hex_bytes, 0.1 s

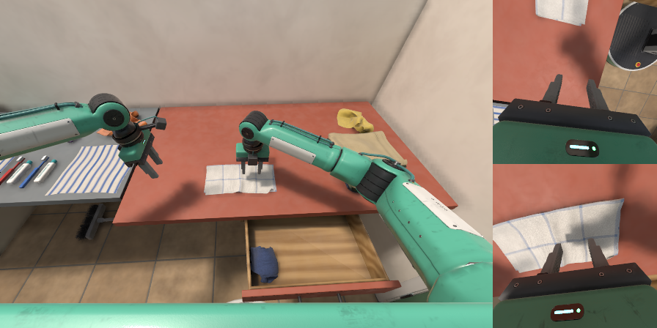R 20 576 481, -1 100 0, 100 1 0, 48. L -282 469 402, 18 98 2, 6 1 -100, 46. Base. Head 0 48. Camera 1444, 0 75 67, 100 0 0

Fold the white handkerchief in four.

80589980281D80280190D800800800800800800953800800800800800
